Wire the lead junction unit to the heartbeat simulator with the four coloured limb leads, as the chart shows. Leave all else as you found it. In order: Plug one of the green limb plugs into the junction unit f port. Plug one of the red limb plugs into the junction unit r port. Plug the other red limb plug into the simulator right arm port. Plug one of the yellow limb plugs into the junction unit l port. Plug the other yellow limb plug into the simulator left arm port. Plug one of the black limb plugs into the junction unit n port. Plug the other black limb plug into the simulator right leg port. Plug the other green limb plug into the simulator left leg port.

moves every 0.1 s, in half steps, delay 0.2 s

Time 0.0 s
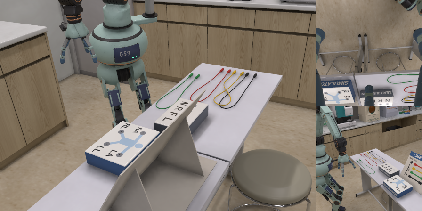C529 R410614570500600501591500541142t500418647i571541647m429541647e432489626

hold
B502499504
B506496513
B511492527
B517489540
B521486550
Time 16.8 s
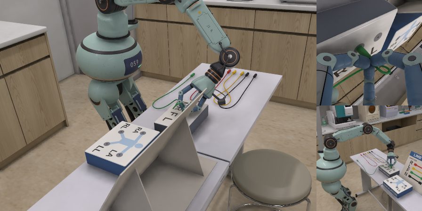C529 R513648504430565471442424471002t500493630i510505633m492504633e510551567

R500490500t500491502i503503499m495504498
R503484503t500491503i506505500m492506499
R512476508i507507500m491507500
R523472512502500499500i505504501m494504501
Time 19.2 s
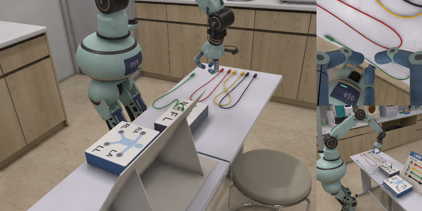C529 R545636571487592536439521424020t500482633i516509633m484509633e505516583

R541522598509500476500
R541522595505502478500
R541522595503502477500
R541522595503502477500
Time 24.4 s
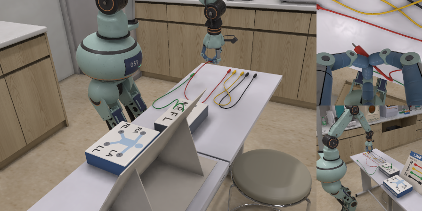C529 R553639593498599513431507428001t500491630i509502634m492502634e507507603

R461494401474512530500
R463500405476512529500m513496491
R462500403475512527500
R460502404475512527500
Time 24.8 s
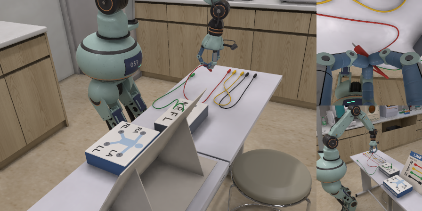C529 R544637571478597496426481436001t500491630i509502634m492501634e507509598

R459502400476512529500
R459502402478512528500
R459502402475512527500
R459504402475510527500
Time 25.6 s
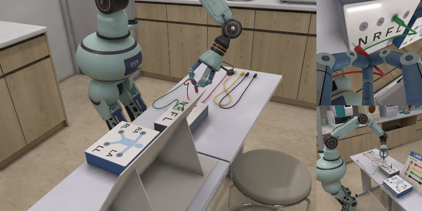C529 R526637528440575473434434464001t500491630i509502634m492501634e512528582

R478532448492502510500
R488520475
Ri488496492m512496492
Rt500502500i490498494m510497494
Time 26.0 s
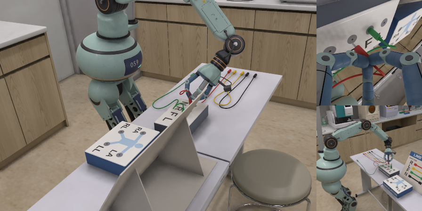C529 R520642513431566470440425473001t500491630i509502634m492501634e512543574

hold
R500502500m510497493
Rt500502499i489497493m511497493
hold
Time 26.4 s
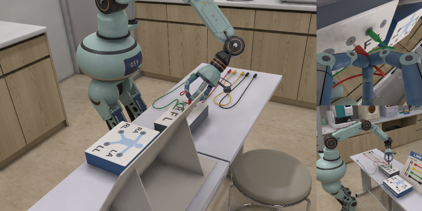C529 R520642513431566469440424473001t500491631i509502634m492502634e512543573

hold
hold
hold
hold
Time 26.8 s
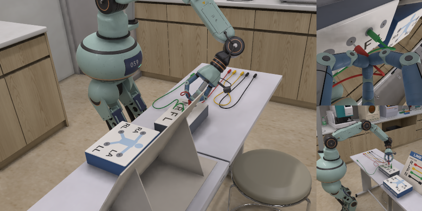C529 R520642513431566469440424473001t500491631i509502634m492502634e512544573

hold
R498502501497502499500
R496504502
R495506502
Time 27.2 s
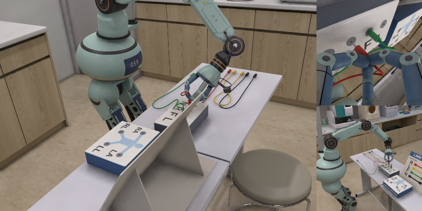C529 R520642513431566469440424474001t500491631i509502634m492502634e512544573

R494508501
R496508500
R496508500499500498500
R498506501
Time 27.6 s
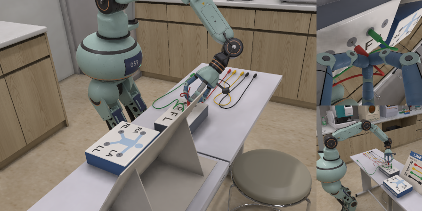C529 R519643513431565469440424475001t500491631i509502634m492502634e512544573

R500506500
hold
hold
Rt500503498i488496491m512496491
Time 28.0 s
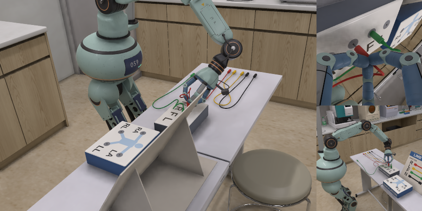C529 R518645513431566469439425475001t500491631i509502634m492502634e512544573

Rt500504498i487496491m513495491
Ri487495490m513495490
R501506502
R503512501m514495490
R503518501
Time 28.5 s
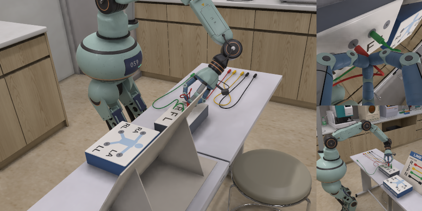C529 R518645513432566469439425475001t500491631i509502634m492502634e512544573

R502518499
R500520500
R500522500i486494490
R500518500
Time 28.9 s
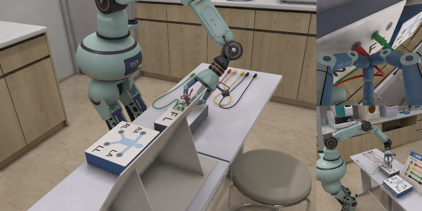C529 R519646513431566469439425475001t500492631i509503634m492503634e513546573

Rt500503498
hold
hold
R497504499t500501498i488494491m512494491
R496494500t500496500i495498495m504498495
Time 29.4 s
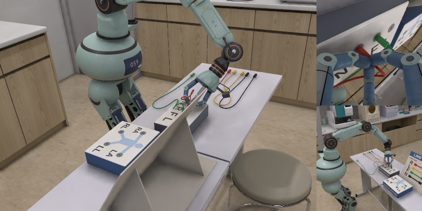C529 R519648513431566469439425475001t500493630i509504634m492504634e513547573

R498490501t500491502i504504498m495504498
R503484503t500491503i507507499m492507499
R514476507t500493502i507508500m491508500
R525470511i505504501m495504501
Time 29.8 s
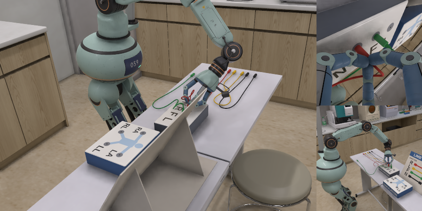C529 R519647513431566469439425475003t500489631i509502633m492503632e513546573

R539460524503498497500i502501500m498501500
R551454538509496491500
R552462562515492484500
R546478580518490481500
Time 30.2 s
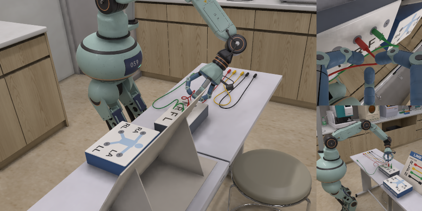C529 R524640516433567469438426474020t500482633i516509633m484509633e514542576

R542486591520490477500
R538494593523490474500
R539496594525488473500
R538498593523488474500
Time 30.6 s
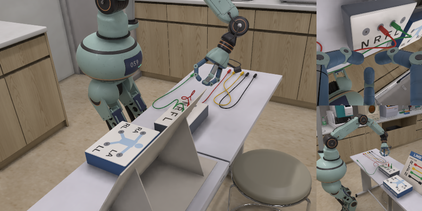C529 R535634533444579473432439461020t500482633i516509633m484509632e514529584

R537500591523490474500
R538502588523490474500
R540506587525488473500
R539510585525488473500
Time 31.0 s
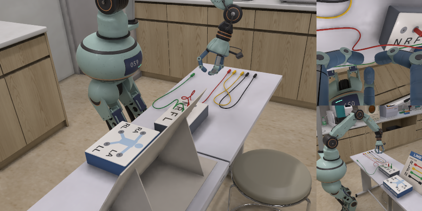C529 R545634556465593485426463444020t500482633i516509633m484509632e510515594

R540512583525488473500
R539514581523488474500
R538516579523488474500
R542518578525488473500
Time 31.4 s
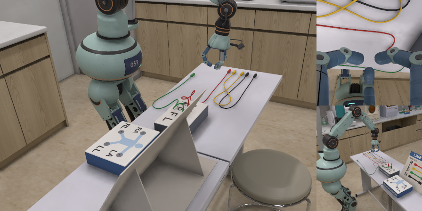C529 R553636573482598498427486433020t500482633i516509633m484509632e509511598

R540520574523490474500
R541522576523488474500
R541522576525488473500
R540522574525488473500
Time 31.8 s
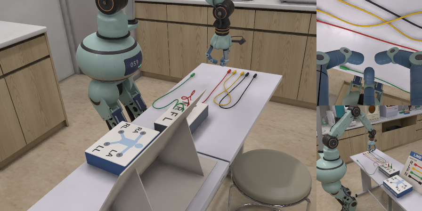C529 R562640591500599514433511427020t500482633i516509633m484509632e510511601

R541524576523488474500
R541526576523488474500
R540540574521490475500
R537552567520492477500
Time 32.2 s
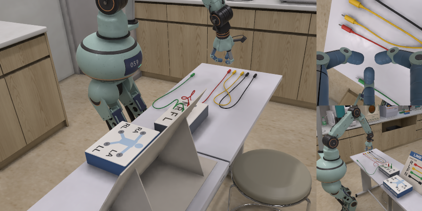C529 R571645609516593532444535425020t500482633i516509633m484509632e514515603

R525560550515494484500
R512558532507496490500
R505534515
R502512504
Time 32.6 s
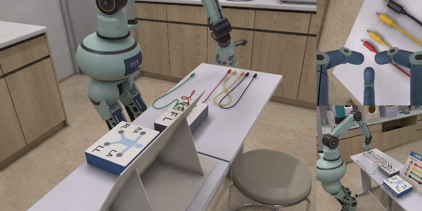C529 R579655624527585546456553428020t500482633i516509633m484509632e521525604

hold
hold
R498520505
R494540511501498502500
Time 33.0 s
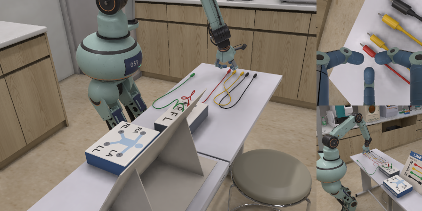C529 R579659626528584547457554428020t500482633i516509633m484509632e523529605

R497542512
R502530508
R500520504
R499514503t500505500i496498500m504498500
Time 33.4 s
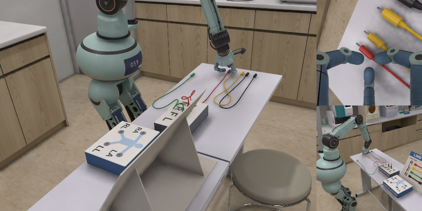C529 R579666627527584547457554428020t500482633i516509633m484509632e526534605

R501510502
R501510502t500505500m504498500
R499510503t500499500i496499501m504498500
R498512501t500499500i496499501m504498500
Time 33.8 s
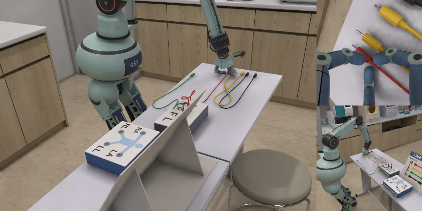C529 R579668628527584547458554428014t500485633i513506632m486508633e526537605

Ri496499501m504497500
Rt500499501i496499501m504498500
R499504503i498501501m504498500
R500498504t500502499i496500498m503499498
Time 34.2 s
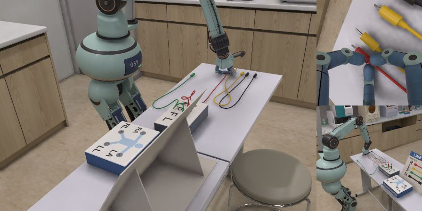C529 R579669628527584547458555428009t500484632i510504632m490505632e527537605

R501492502t500505498i494499496m505498496
R500482500t500505498i493499496m506498496
R498470496i493498495m507498495
R495462494t500503499i492498495m508497495
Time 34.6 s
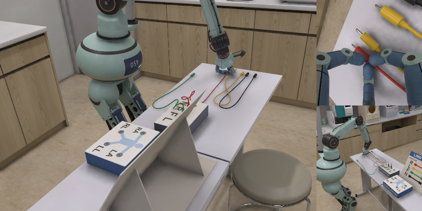C529 R579668628527584547458554428007t500485632i510503633m491504633e526536605

R492460488t500503498i491497494m508496494
R491464484t500504499i490496494m509496494
R495478489t500504499i489496493m510496493
Rt500503499m511496493
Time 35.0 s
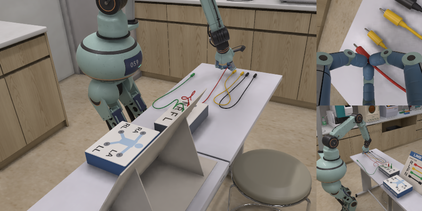C529 R578659626527584547458554428004t500488630i509503633m491503633e522528604

Rt500502499i489497492
Rt500502499
R497498497498500501500i488496492
R477484478492500506500m511496492
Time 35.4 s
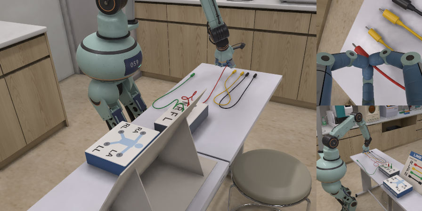C529 R577657625527584547458554428002t500491629i509502633m492502633e522527604

R456468456483502512500
R440456442476502515500t500503499
R433454436473502517500m512496492
R432454434473502517500
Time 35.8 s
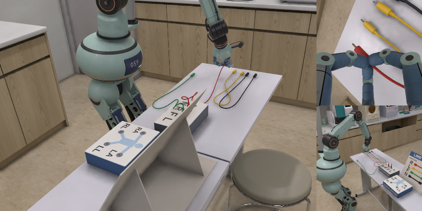C529 R572654620524588542455548425002t500491629i509502633m492502633e519522604

R432454434473502519500
R430458429472502520500
R429466427473502519500
R428472425475502518500
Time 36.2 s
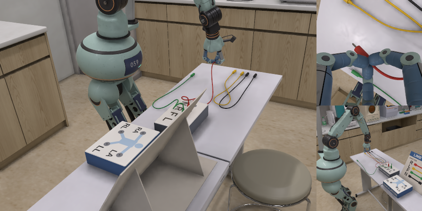C529 R557644605513596523449527418001t500491630i509502633m492502633e508508604

R427478423475502518500
R431484422475502518500
R430492420476502515500
R429496418478500514500
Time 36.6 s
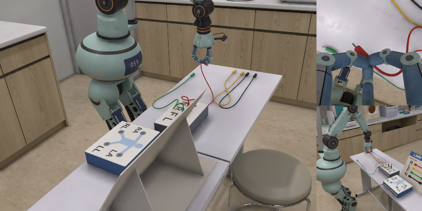C529 R541638588501600505446505416001t500491630i509502633m492502633e500500602

R430498420480500514500
R429500418478502514500
R429500418478502514500
R429500416478502514500
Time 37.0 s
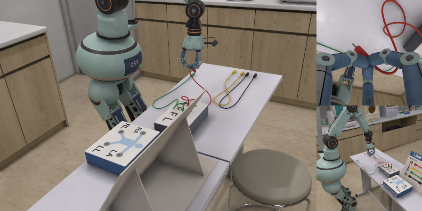C529 R526637570492599489446486417001t500491630i509502633m492502633e495498598

R429500416480502514500
R433502416480502514500
R436502413478502514500
R440500408478502514500
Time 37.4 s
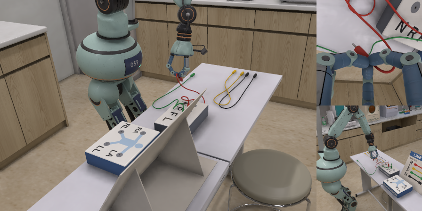C529 R510637552482595475446469421001t500491630i509502633m492502633e492499592

R444500407480500514500
R449500407480500514500
R453500403480502514500
R458502398480502514500
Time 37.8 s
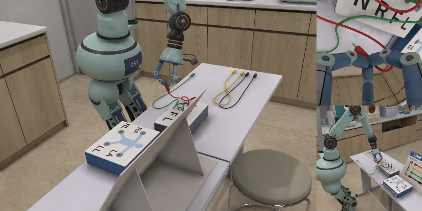C529 R497637532473588462449453427001t500491630i509502633m492502633e490503583

R460502399481500511500
R464500398481500511500
R466500397479502512500
R466504397480502514500
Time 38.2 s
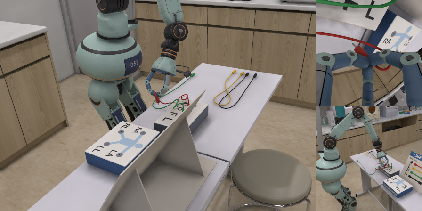C529 R488637510465580451453440435001t500491630i509502633m492502633e488509573

R468508400483500512500
R469520417486500508500
R474530444491500504500
R484524470
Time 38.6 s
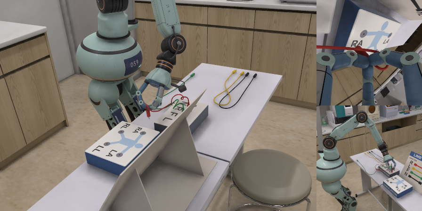C529 R480637487457569442458428444001t500491630i509502633m492502633e486519563

hold
hold
hold
R500506500497498499500
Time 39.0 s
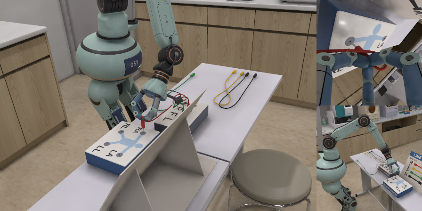C529 R477642479456566439460425447001t500491630i509502633m492502633e485526558

R499510503
R498510501497500499500
R497508499
R495506498
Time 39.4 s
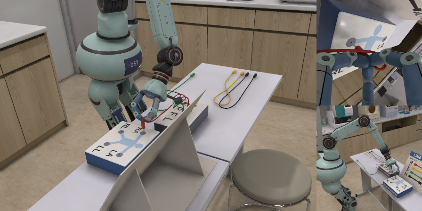C529 R476643480457566438460425448001t500491630i509502633m492502633e485526558

R495506498
R497506499
R500506500
hold
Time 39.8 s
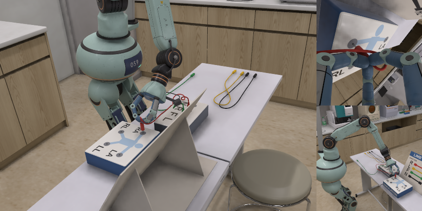C529 R476644479457566438459425448001t500491630i509502633m492502633e485527557

hold
hold
R500508500
R502514499
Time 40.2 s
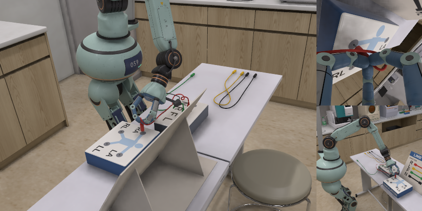C529 R476645479457565438459424449001t500491630i509502633m492502633e485528557

R503518501
R501518502
R501520502
R500522500
